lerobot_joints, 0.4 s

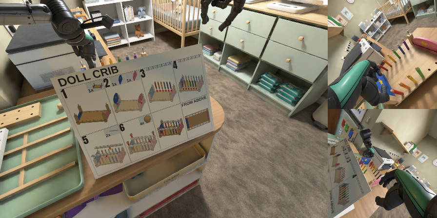R joints 111 22 -78 51 125 -69 -46, 656 -24 324, 8 29 -95, 26 92 30, 34, tips 15 22 124, 24 71 125, 6 71 125, -10 40 66, -21 39 60. L joints -36 125 41 94 73 -59 66, 623 383 184, 3 9 -100, -90 -44 -7, 16, tips 17 -25 107, 17 -69 108, 6 -43 74, -10 -40 66, -22 -39 59. Torso joints 190. Base. Head 11 34. Camera 170 18 457, 69 16 -71, 19 -98 -4
{"right_j1.pos": 111.0, "right_j2.pos": 22.3, "right_j3.pos": -77.6, "right_j4.pos": 50.6, "right_j5.pos": 125.3, "right_j6.pos": -69.1, "right_j7.pos": -46.0, "right_grip.pos": 35, "right_thumb_x.pos": 14.9, "right_thumb_y.pos": 22.2, "right_thumb_z.pos": 124.3, "right_index_x.pos": 23.7, "right_index_y.pos": 70.8, "right_index_z.pos": 125.1, "right_middle_x.pos": 6.1, "right_middle_y.pos": 71.0, "right_middle_z.pos": 124.8, "right_ring_x.pos": -9.7, "right_ring_y.pos": 40.2, "right_ring_z.pos": 65.7, "right_little_x.pos": -21.4, "right_little_y.pos": 39.3, "right_little_z.pos": 59.6, "left_j1.pos": -36.1, "left_j2.pos": 124.5, "left_j3.pos": 41.3, "left_j4.pos": 93.9, "left_j5.pos": 72.9, "left_j6.pos": -59.2, "left_j7.pos": 65.9, "left_grip.pos": 17, "left_thumb_x.pos": 17.0, "left_thumb_y.pos": -24.9, "left_thumb_z.pos": 106.6, "left_index_x.pos": 17.3, "left_index_y.pos": -68.8, "left_index_z.pos": 108.0, "left_middle_x.pos": 6.3, "left_middle_y.pos": -43.4, "left_middle_z.pos": 73.9, "left_ring_x.pos": -9.8, "left_ring_y.pos": -40.3, "left_ring_z.pos": 65.7, "left_little_x.pos": -21.5, "left_little_y.pos": -39.2, "left_little_z.pos": 59.1, "t1.pos": 189.8, "forward.pos": 0.0, "left.pos": 0.0, "turn_left.pos": 0.0, "pan.pos": 11.4, "tilt.pos": 34.3}

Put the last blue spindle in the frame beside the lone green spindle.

{"right_j1.pos": 111.0, "right_j2.pos": 22.3, "right_j3.pos": -77.7, "right_j4.pos": 50.6, "right_j5.pos": 125.3, "right_j6.pos": -69.0, "right_j7.pos": -46.0, "right_grip.pos": 35, "right_thumb_x.pos": 15.0, "right_thumb_y.pos": 22.3, "right_thumb_z.pos": 124.3, "right_index_x.pos": 23.6, "right_index_y.pos": 70.6, "right_index_z.pos": 125.1, "right_middle_x.pos": 6.1, "right_middle_y.pos": 71.0, "right_middle_z.pos": 124.8, "right_ring_x.pos": -9.7, "right_ring_y.pos": 39.6, "right_ring_z.pos": 65.7, "right_little_x.pos": -20.9, "right_little_y.pos": 39.1, "right_little_z.pos": 59.6, "left_j1.pos": -27.2, "left_j2.pos": 110.1, "left_j3.pos": 35.3, "left_j4.pos": 97.3, "left_j5.pos": 67.9, "left_j6.pos": -63.7, "left_j7.pos": 62.5, "left_grip.pos": 17, "left_thumb_x.pos": 17.2, "left_thumb_y.pos": -24.2, "left_thumb_z.pos": 107.3, "left_index_x.pos": 17.3, "left_index_y.pos": -68.9, "left_index_z.pos": 107.9, "left_middle_x.pos": 6.3, "left_middle_y.pos": -43.5, "left_middle_z.pos": 73.6, "left_ring_x.pos": -9.8, "left_ring_y.pos": -40.6, "left_ring_z.pos": 65.0, "left_little_x.pos": -21.3, "left_little_y.pos": -39.3, "left_little_z.pos": 59.1, "t1.pos": 190.0, "forward.pos": 0.0, "left.pos": 0.0, "turn_left.pos": 0.0, "pan.pos": 11.4, "tilt.pos": 34.3}
